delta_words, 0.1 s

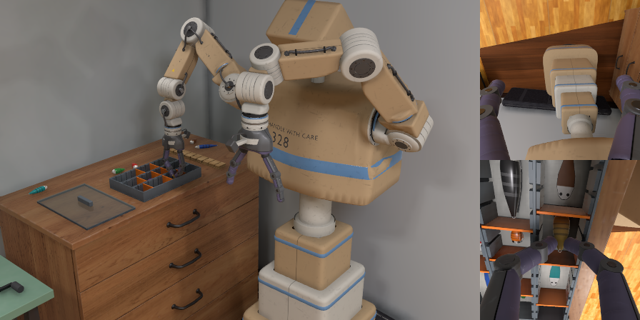R -237 814 1870, -2 100 -3, 81 0 -59, 6, tips 0 -11 147, 0 12 147. L 31 562 1206, 0 100 0, -77 0 64, 126, tips 0 75 146, 0 -74 147. Base. Camera 856, 0 38 93, 100 0 0

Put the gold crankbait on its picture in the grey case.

R right 1 down 1 tipaway 0 open 2t500498500i500502500 L right 0
